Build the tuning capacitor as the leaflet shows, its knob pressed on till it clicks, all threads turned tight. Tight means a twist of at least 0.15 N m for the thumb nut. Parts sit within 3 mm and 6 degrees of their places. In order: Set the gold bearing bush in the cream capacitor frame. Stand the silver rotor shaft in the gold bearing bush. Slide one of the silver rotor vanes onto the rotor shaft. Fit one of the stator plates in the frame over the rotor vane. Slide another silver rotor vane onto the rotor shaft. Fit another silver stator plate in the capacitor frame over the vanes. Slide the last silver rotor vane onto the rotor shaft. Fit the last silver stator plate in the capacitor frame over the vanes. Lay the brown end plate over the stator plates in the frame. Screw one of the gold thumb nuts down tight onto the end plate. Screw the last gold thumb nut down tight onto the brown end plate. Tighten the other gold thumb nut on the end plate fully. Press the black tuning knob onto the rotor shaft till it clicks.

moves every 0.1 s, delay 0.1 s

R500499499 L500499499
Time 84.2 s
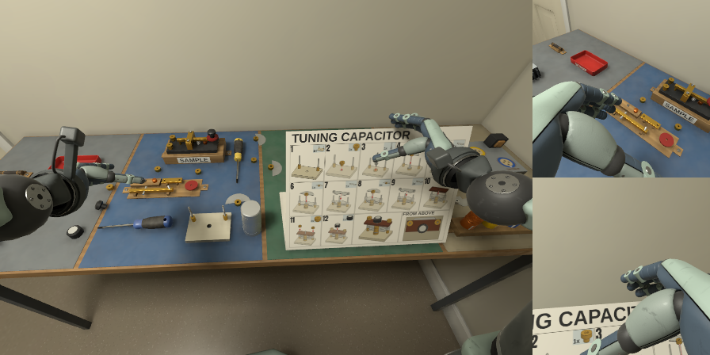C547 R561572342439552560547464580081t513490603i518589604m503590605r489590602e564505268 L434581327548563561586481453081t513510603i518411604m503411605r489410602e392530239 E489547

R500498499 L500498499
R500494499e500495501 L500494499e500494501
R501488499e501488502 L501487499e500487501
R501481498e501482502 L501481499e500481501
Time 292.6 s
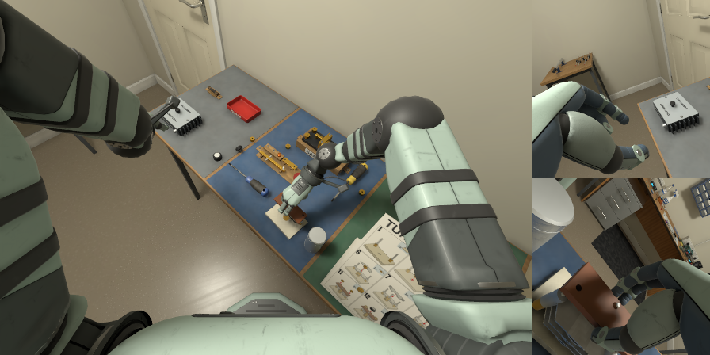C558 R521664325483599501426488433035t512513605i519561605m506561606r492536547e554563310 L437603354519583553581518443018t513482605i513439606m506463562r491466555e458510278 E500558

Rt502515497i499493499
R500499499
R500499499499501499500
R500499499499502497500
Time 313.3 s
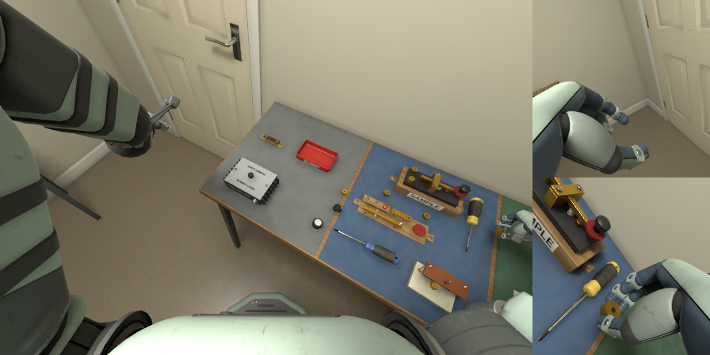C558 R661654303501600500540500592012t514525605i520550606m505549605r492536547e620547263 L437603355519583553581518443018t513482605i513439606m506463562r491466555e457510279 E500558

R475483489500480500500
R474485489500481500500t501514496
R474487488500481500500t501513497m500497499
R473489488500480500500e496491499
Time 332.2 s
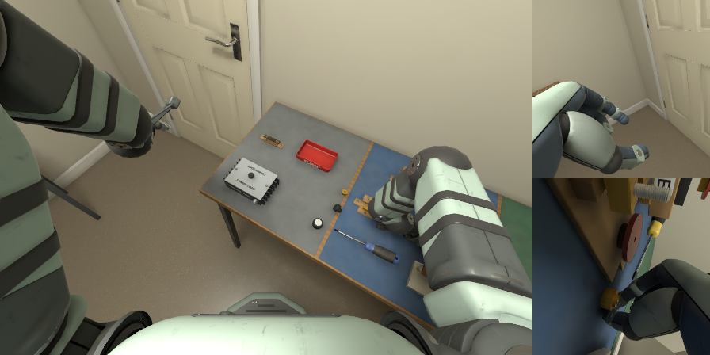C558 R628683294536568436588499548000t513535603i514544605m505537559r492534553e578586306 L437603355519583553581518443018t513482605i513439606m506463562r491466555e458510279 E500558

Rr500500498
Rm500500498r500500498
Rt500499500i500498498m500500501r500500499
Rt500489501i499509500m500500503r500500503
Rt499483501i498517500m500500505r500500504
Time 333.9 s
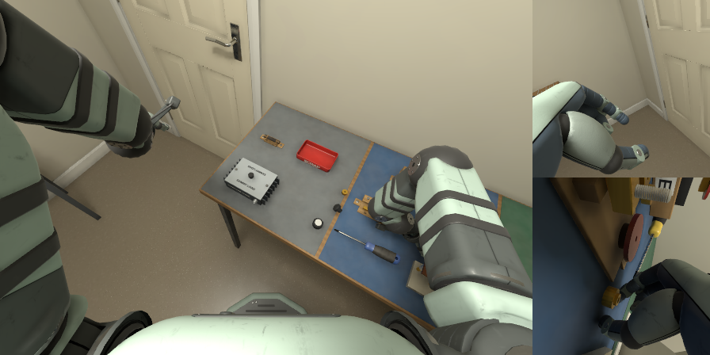C558 R628683294535568436588500548008t513526603i513557604m505537558r492534552e578585306 L437603355519583553581518443018t513482605i513439606m506463562r491466555e458510279 E500558

R499500500t500496501m500500497r500500498
R497500503t500495501i500501501r500501498
R495499507m500500499r500501499
R494499510t501496500i500502500m500500501r500501501
R495500510m500500502r500500502
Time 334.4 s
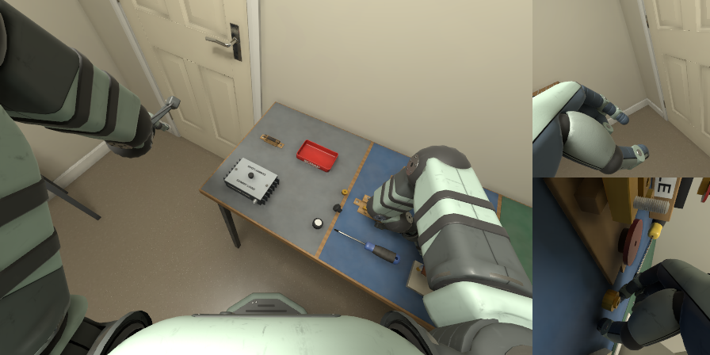C558 R627683296535568436588500548013t512522604i513558605m505537556r492535550e576586306 L437603355519583553581518443018t513482605i513439606m506463562r491466555e458510279 E500558

R497500505t500498500m500500503
Ri500501500r500499502
Rt501498501m500500502
hold
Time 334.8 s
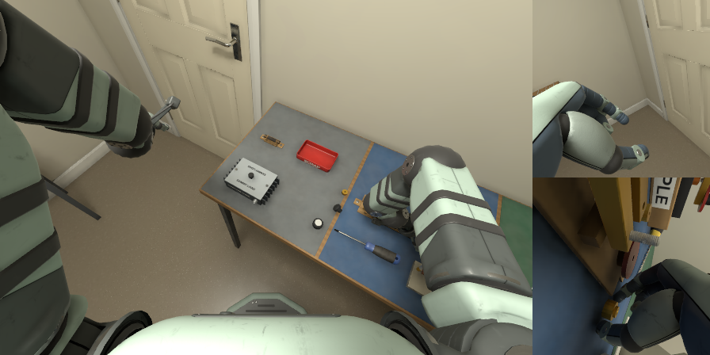C558 R626683299535568436588500548015t512520604i513559605m505536559r492534553e576586306 L437603355519583553581518443018t513482605i513439606m506463562r491466555e458510279 E500558

Rt501507500i500499500m500500501r500500501
Rt501510499i500495500m500500499r500501499
Rm500500498r500500498
Rm500500497
Rt501504499i501497499r500500498
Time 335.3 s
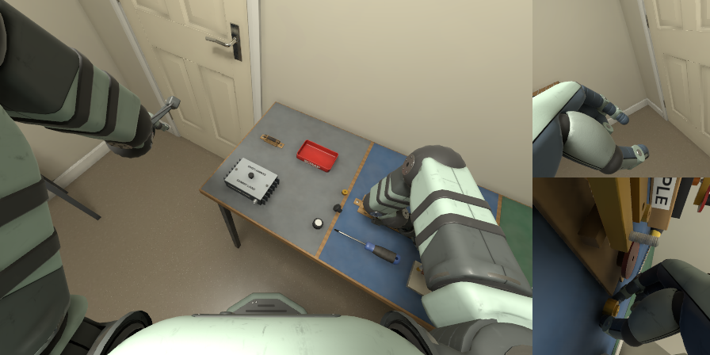C558 R626683298535568436588500548007t512527604i513557605m505536558r492534551e576586306 L437603355519583553581518443018t513482605i513439606m506463562r491466555e458510279 E500558

Rm500501498
Rt501503500r500501499
R500499499t500502500i500498500
R500496499m500500501
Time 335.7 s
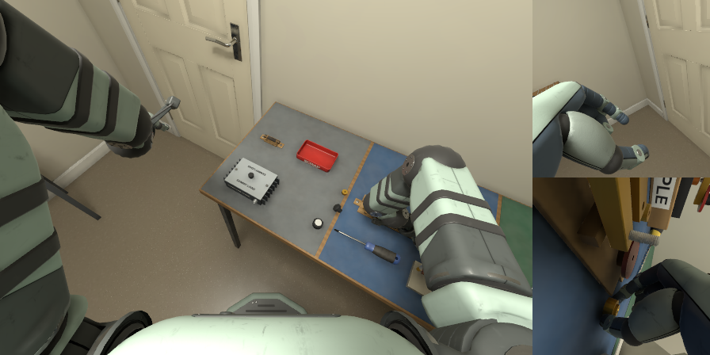C558 R626683298535568436588500548006t512528604i513557605m505537556r492535550e576586306 L437603355519583553581518443018t513482605i513439606m506463562r491466555e458510279 E500558

R500492499
R500486499i500497500r500500501
R499482499
R499479499
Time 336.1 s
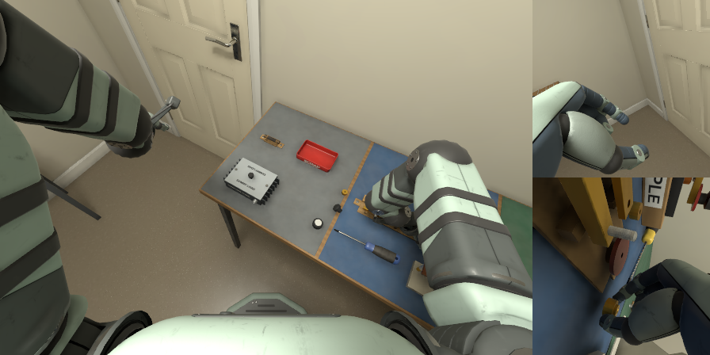C558 R626679298535568436588500548006t512528604i513557605m505537557r492535551e576581307 L437603355519583553581518443018t513482605i513439606m506463562r491466555e457510278 E500558

R499480499t500503499i500496499
R500486499
hold
Rt501504499
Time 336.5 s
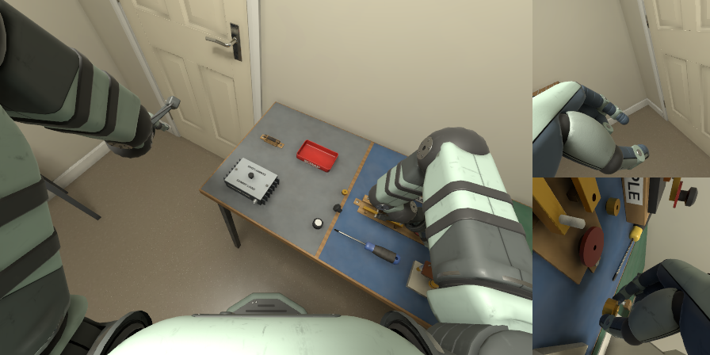C558 R626673299535568436588500548006t512528604i513556605m505537557r492535551e577576307 L437603355519583553581518443018t513482605i513439606m506463562r491466555e458510279 E500558

hold
hold
hold
hold
R499500498
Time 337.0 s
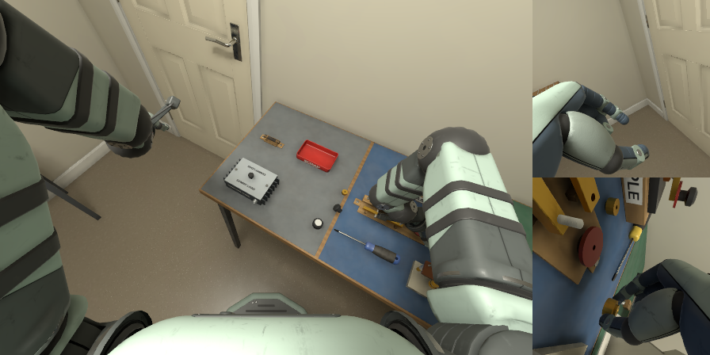C558 R626673299535568436588500548006t513528604i513556605m505537557r492535551e577576307 L437603355519583553581518443018t513482605i513439606m506463562r491466555e458510278 E500558

hold
hold
hold
R498489499503498502500
R497480500506496503500
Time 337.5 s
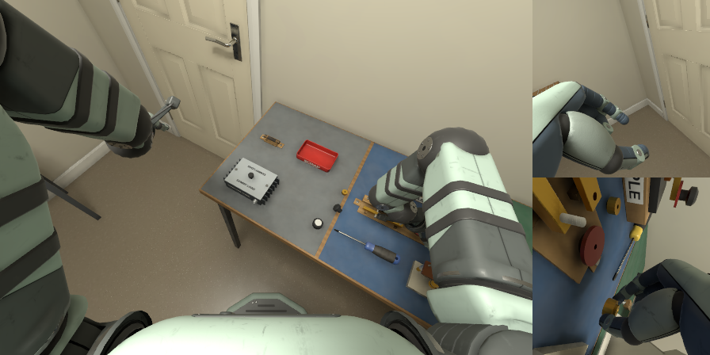C558 R626674298535569436588500548006t513528604i513556605m505537557r492535551e578574307 L437603355519583553581518443018t513482605i513439606m506463562r491466555e458510278 E500558

R494477501510494506500
R489481503513492508500e518466491
R485485506515490510500t500503499
R482489508514489510500
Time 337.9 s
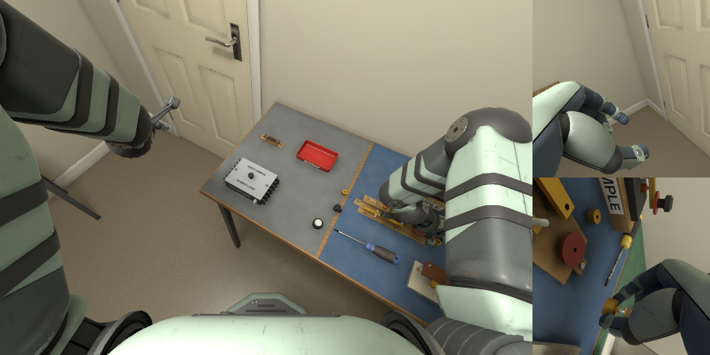C558 R622666300534581451582500557006t513528604i513556605m505537557r492535551e585560304 L437603355519583553581518443018t513482605i513439606m506463562r491466555e458510279 E500558

R481493509513490510500
R480495509513490511500
R480496510513489512500
R480498510512489512500
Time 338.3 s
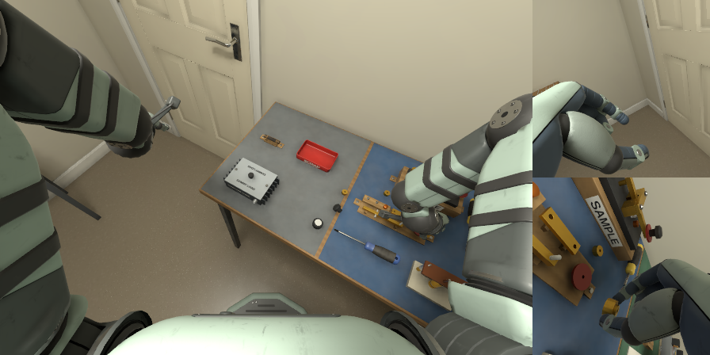C558 R614664305526593473573500569006t513528604i513556605m505537557r492535551e591552299 L437603355519583553581517443018t513482605i513439606m506463562r491466555e458510279 E500558

R480499510511489512500
R479500510511488513500
R479500511510488513500
R479500512509488513500
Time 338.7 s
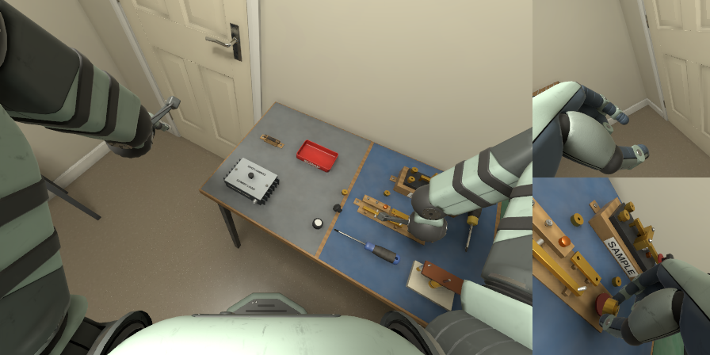C558 R605664310511599491561500580006t513528604i513556605m505537557r492535551e601548291 L437603355519583553581518443018t513482605i513439606m506463562r491466555e457510279 E500558

R478501512509488513500
R477501513508487514500t499504499i501496499
R476501514508487514500t499505499i501495499r500500499
R475501515507486514500t500506499m500500499
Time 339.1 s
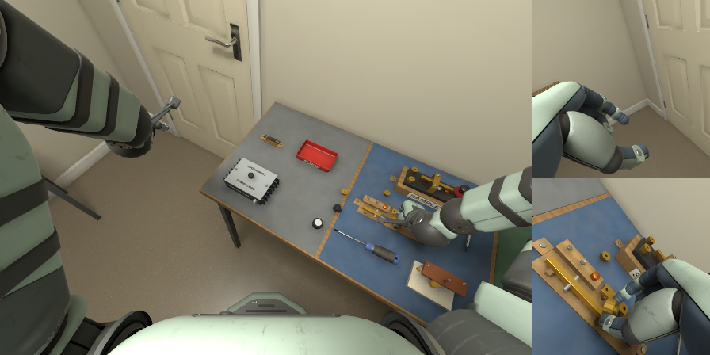C558 R596664317493600503546501589006t512528604i513556605m505537557r492535551e609550283 L437603355519583553581518443018t513482605i513439606m506463562r491466555e457510279 E500558

R475501515506486514500i501494499r500500498e513515490
R474500516505485514500m500500498
R474501515505485514500t501506498r500501499
R473501516504485514500t501506499i500495499
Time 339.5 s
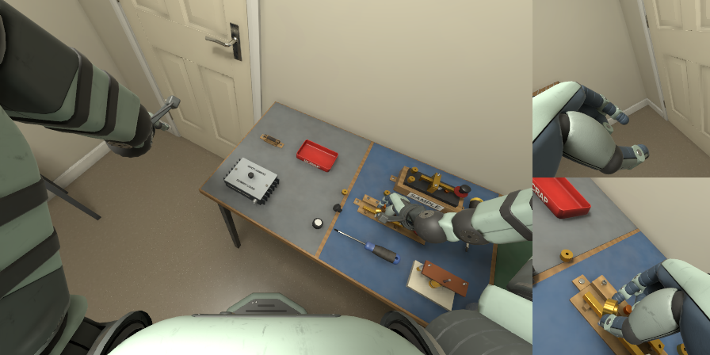C558 R585665324472596508527500596005t511528604i513556605m505537555r492535549e613555281 L437603355519583553581518443018t513482605i513439606m506463562r491466555e457510279 E500558

R472502517502485513500t501505499i500496499
R471502518502484513500t501504499m500500501r500499501
R470502519501484512500i500496499m500500502
R470502519500484512500
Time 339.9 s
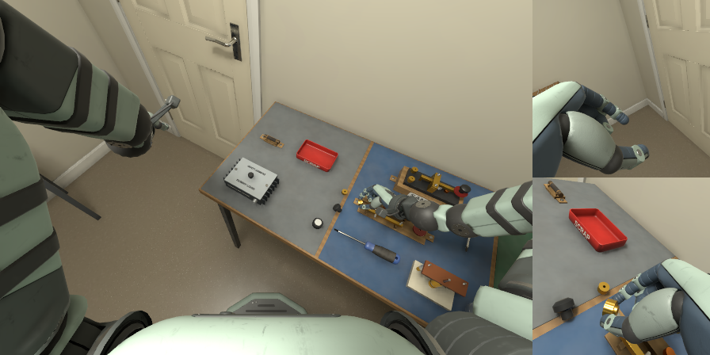C558 R573666331453588503505500600006t511528604i513556605m505537555r492535549e611562285 L437603355519583553581518443018t513482605i513439606m506463562r491466555e457510279 E500558

R468502521499483511500r500500501
R467503521499483510500
R466505522499482509500
R466508521498482508500
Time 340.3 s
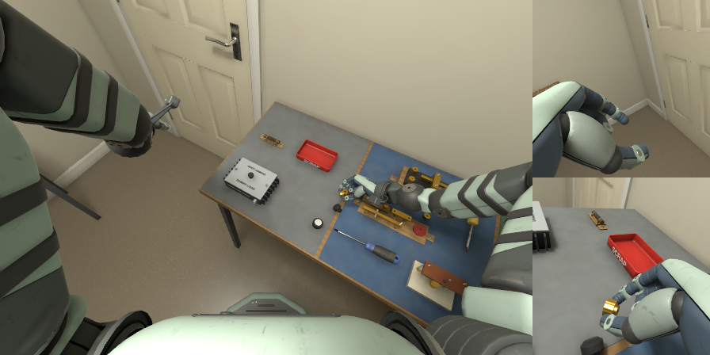C558 R560667339441580488481500598006t512528604i512556605m506537556r492535550e603570293 L437603355519583553581518443018t513482605i513439606m506463562r491466555e457510278 E500558

R467515520498481507500
R471522518498482505500
R482526511499487503500
R492525504500493502500
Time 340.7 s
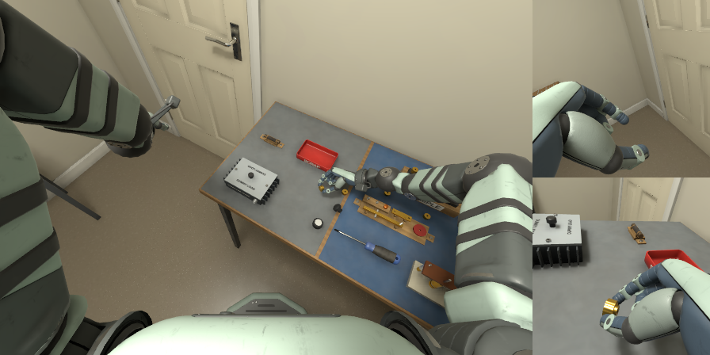C558 R547674347440574470456500590006t512528604i512556605m506537556r492535550e592588298 L437603355519583553581518443018t513482605i513439606m506463562r491466555e458510278 E500558

R499515500
R501505499
hold
hold
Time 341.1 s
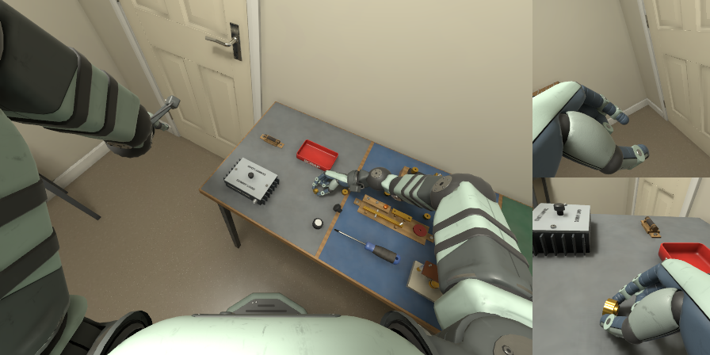C558 R547680348440573468453500588006t512528604i512556605m506537556r492535550e590595297 L437603354519583553581518443018t513482605i513439606m506463562r491466555e457510278 E500558

R499502499
R499505499
R499507498
R499505499
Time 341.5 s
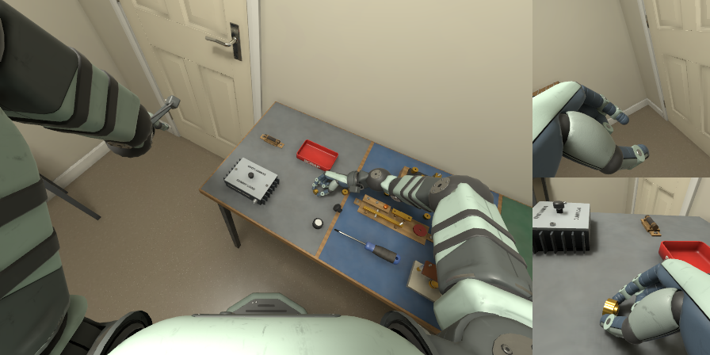C558 R547682347440573468453500588006t512528604i512556605m506537556r492535550e590597297 L437603355519583553581518443018t513482605i513439606m506463562r491466555e458510278 E500558

R499503498
hold
hold
Rt500503499i500497499
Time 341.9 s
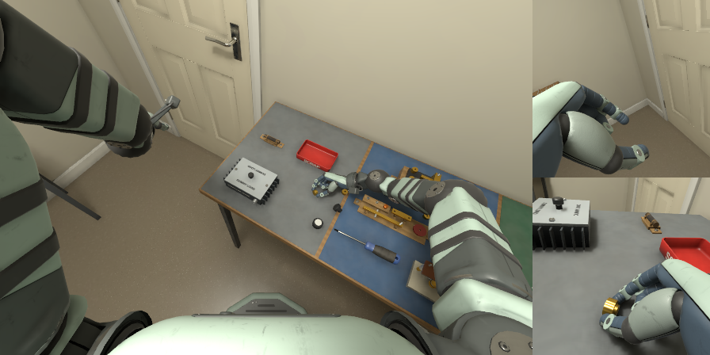C558 R547683348440573468453499588006t512528604i512556605m506537556r492535550e589598296 L437603355519583553581518443018t513482605i513439606m506463562r491466555e457510278 E500558

Rt500501500i500499500
Rt500499500i500501500
hold
Rt500499500i500501500
Rt500498500i500501500
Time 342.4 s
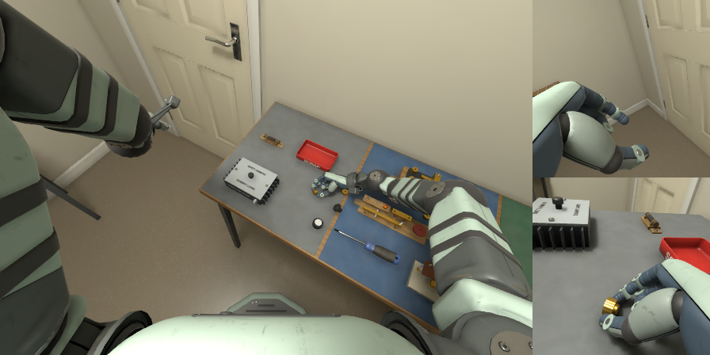C558 R547683348440573468453500588007t513528604i512557605m506537556r492535550e589598296 L437603355519583553581518443018t513482605i513439606m506463562r491466555e457510278 E500558

Rt499496500i500503500
Rt499488500i500507500m500500502r500500502
Rt499486500i500508500r500499503
Rt499486500i500507500m500500504r500499504
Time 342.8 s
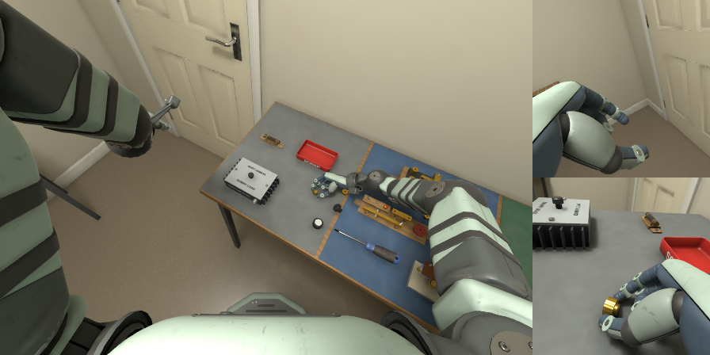C558 R547683348440573468453500588014t513523604i513562605m505537557r492535551e589598296 L437603355519583553581518443018t513482605i513439606m506463562r491466555e458510278 E500558

Rt499489500i500505500m500500504
Rt499492500r500500502
Rt500500501i500497500m500500502
Rt500505500
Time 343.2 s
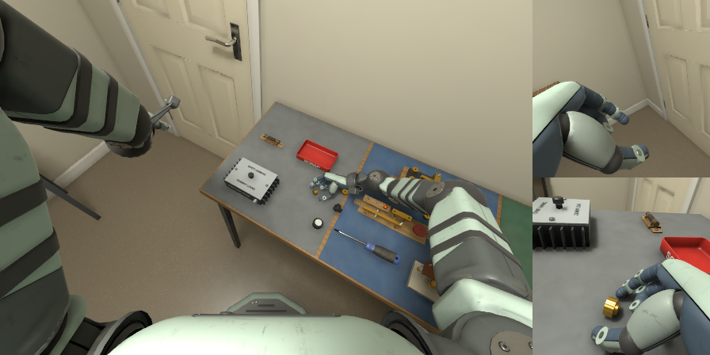C558 R547683347440573468453500588027t513512604i513567605m505537562r492534555e589598296 L437603355519583553581518443018t513482605i513439606m506463562r491466555e458510278 E500558

Rt500510499i501492499m500500498r500500498
R499499499
Rt500508499i501495499m500500497r500500498
Ri500497500m500500497r500500498
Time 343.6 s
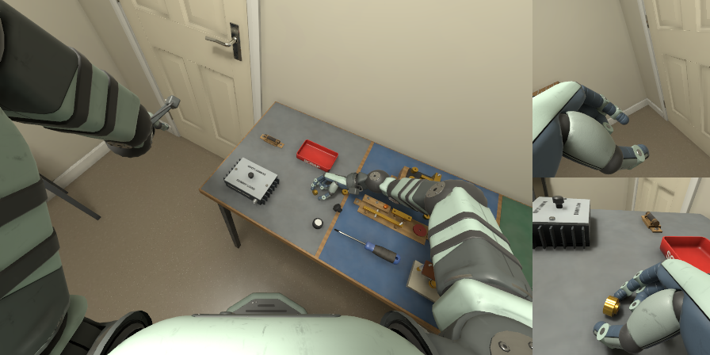C558 R547683347440573468453500588016t514520603i513560605m506537560r492534554e589599296 L437603355519583553581518443018t513482605i513439606m506463562r491466555e457510278 E500558

Rt499495501i499503501m500500503r500500502
hold
Rr500500503
Rt500495501
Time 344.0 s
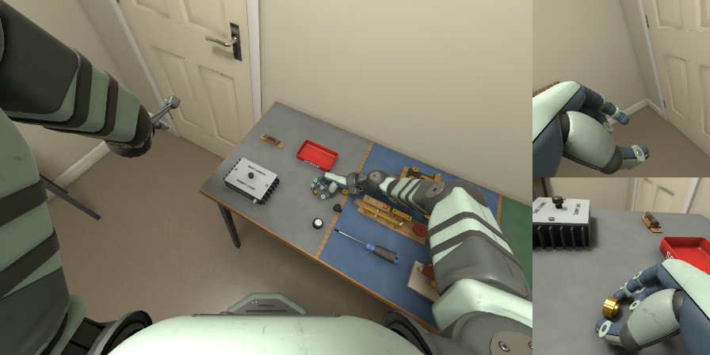C558 R547683348440573468453500588017t513519604i513561605m506537562r492534555e589598296 L437603355519583553581518443018t513482605i513439606m506463562r491466555e457510278 E500558

R499499499500499499500
R498498499502499496500t499496501
R498497498505500492500
R497496498506500489500
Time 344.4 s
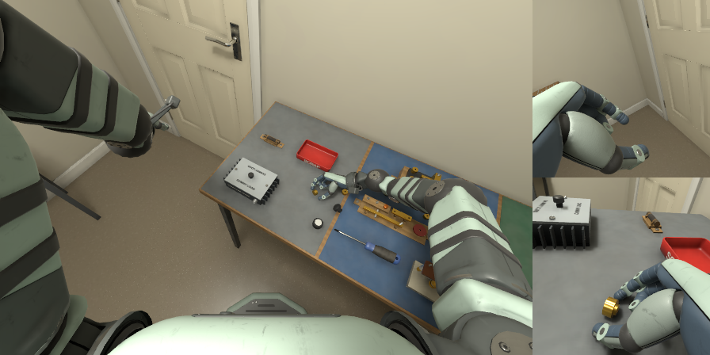C558 R547683348443576469452500588021t513516605i513562605m506537563r492534556e589594298 L437603355519583553581518443018t513482605i513439606m506463562r491466555e457510278 E500558

R497496498507500488500t499500500
R497495498507500487500t500501500
R498496498508500486500
R497496498508500485500
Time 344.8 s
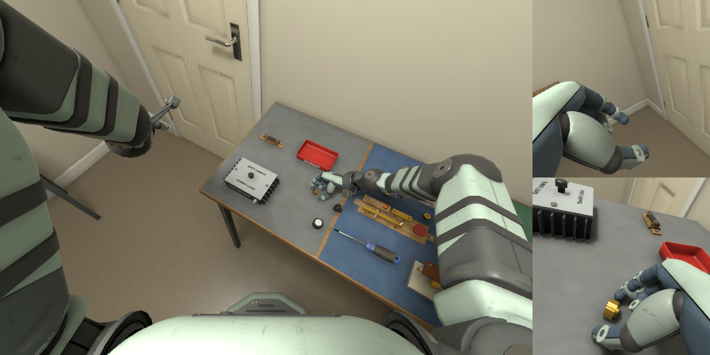C558 R546682347457587477452500588022t512515605i513562605m506537563r492534556e586581303 L437603354519583553581518443018t513482605i513439606m506463562r491466555e458510278 E500558

R497496498508500484500t500501500
R497496498509500483500
R497497498509500483500
R496497498509500483500
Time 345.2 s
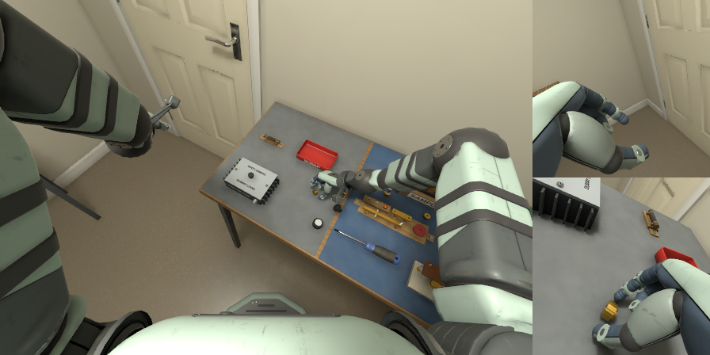C558 R546681347478597489452500588021t513516605i513562605m506537563r492534556e580571307 L437603354519583553581518443018t513482605i513439606m506463562r491466555e458510278 E500558

R496497498509500482500
R496498498510500482500
R496498498510500482500
R496499498510500483500
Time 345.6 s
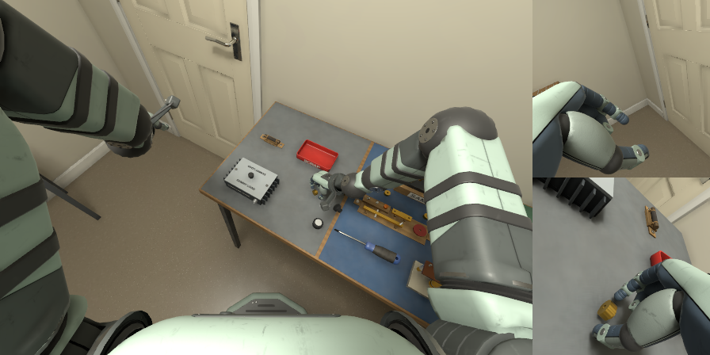C558 R546681347503600502452500588021t513516605i513562605m506537563r492534556e569565309 L437603355519583553581518443018t513482605i513439606m506463562r491466555e458510278 E500558

R496499498510500483500
R497500497509501483500
R497501497509501483500
R497501498509500483500
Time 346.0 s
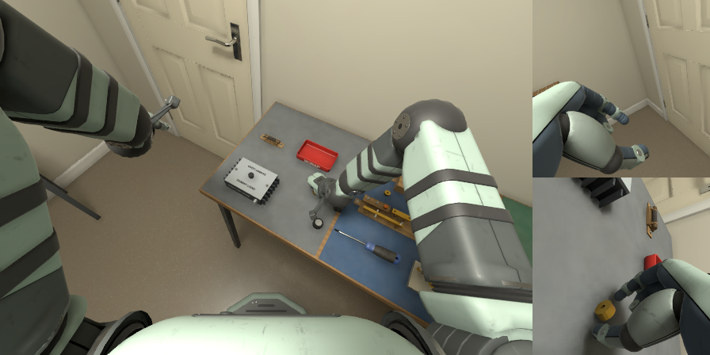C558 R546681347527595515452500588021t513516605i513562605m506537563r492534556e558566310 L437603355519583553581518443018t513482605i513439606m506463562r491466555e458510278 E500558

R497501498509500483500
R498501498508501484500
R499502498507501485500
R499501498507500486500e488523498
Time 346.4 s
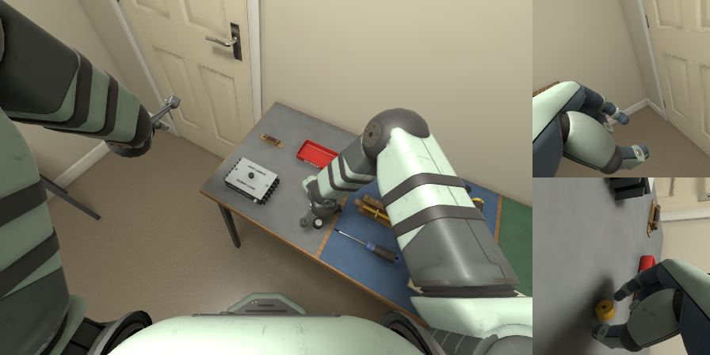C558 R545681347548584526453500588021t513516605i513562605m506537563r492534556e550572310 L438603355519583553581517443018t513482605i513439606m506463562r491466555e458510278 E500558

R499501498507500487500
R499501498507500488500
R499502498506500490500
R500501498504500493500
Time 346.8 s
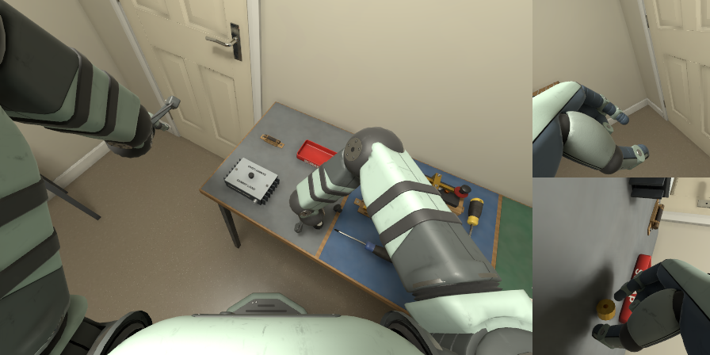C558 R545682347562571533452500588021t513516605i513562605m506537563r492534556e546582309 L437603355519583553581517443018t513482605i513439606m506463562r491466555e458510278 E500558

hold
hold
hold
hold
hold
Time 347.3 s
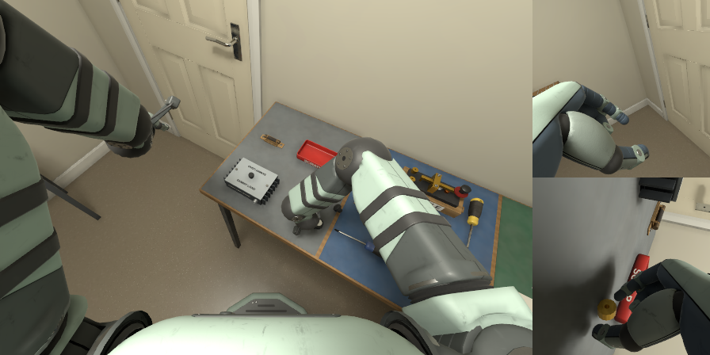C558 R545682347565568535452500588021t513516605i513562605m506537563r492534556e545583309 L438603355519583553581517443018t513482605i513439606m506463562r491466555e458510278 E500558

R502500499
hold
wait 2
R500501499
R500502499
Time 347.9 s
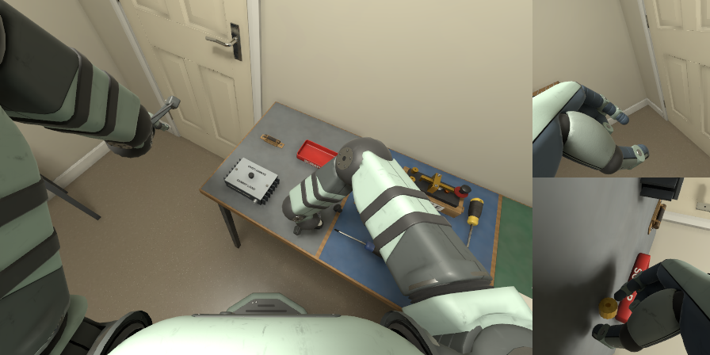C558 R545682347565568535452500588021t513516605i513562605m506537563r492534556e545584309 L438603355519583553581517443018t513482605i513439606m506463562r491466555e458510278 E500558

R500502499
hold
hold
hold
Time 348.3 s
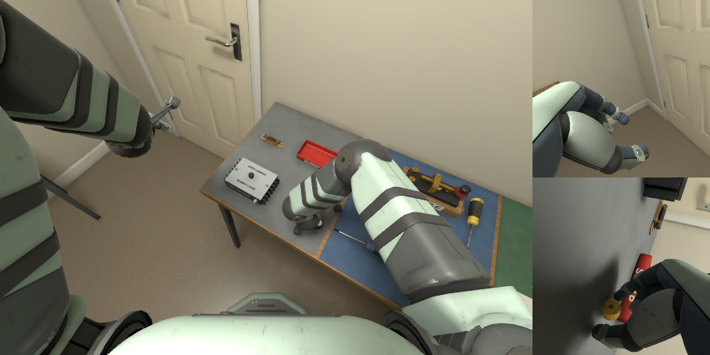C558 R545683347565568535452500588021t513516605i513562605m506537563r492534556e545584309 L438603355519583553581517443018t513482605i513439606m506463562r491466555e458510278 E500558

hold
hold
R499499499
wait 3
Rt500505500i500497500
Rt500506500i500495500
Rt500506500
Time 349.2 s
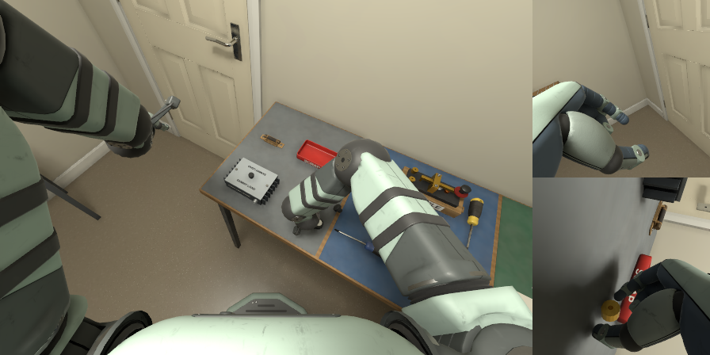C558 R545683347565568535452500588018t513518605i513561605m506537563r492534556e545584308 L438603355519583553581517443018t513482605i513439606m506463562r491466555e458510278 E500558

Rt500506500i500495500
Rt500505500i500495500
Rt500506500i500495500
Rt500506499i500495500
